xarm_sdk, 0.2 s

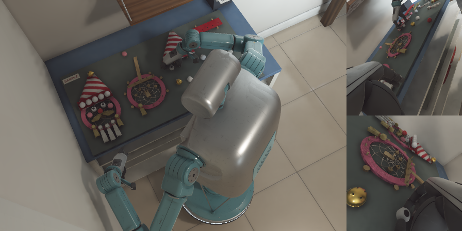R 454 -240 25, 0 0 -100, 72 69 0, 9, tips 17 30 106, 18 63 108, 6 44 69. L 330 309 107, 0 0 -100, -50 87 0, 96, tips 15 12 123, 21 -106 124, 4 -106 125. Base. Camera -78 497 1553, 23 -32 -92, -84 -55 -2
right.set_servo_cartesian([453.5, -240.5, 25.0, 179.9, 0.0, 133.7])
right.set_gripper_position(77)
right.move_thumb(17.4, 29.5, 106.4)
right.move_index(17.7, 62.7, 108.0)
right.move_middle(6.2, 43.6, 68.8)
left.set_servo_cartesian([329.5, 309.4, 107.2, -179.9, 0.0, -150.0])
left.set_gripper_position(850)
left.move_thumb(15.2, 12.0, 123.1)
left.move_index(21.2, -105.7, 124.2)
left.move_middle(4.1, -106.2, 125.3)
base.move(0.0, 0.0, 0.0)

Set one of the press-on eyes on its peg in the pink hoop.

right.set_servo_cartesian([467.8, -205.7, 37.0, 179.9, 0.0, 133.2])
right.set_gripper_position(44)
right.move_thumb(17.4, 31.4, 105.4)
right.move_index(18.8, 58.6, 105.8)
right.move_middle(6.2, 43.6, 66.8)
left.set_servo_cartesian([329.7, 309.5, 107.3, -179.9, 0.0, -150.0])
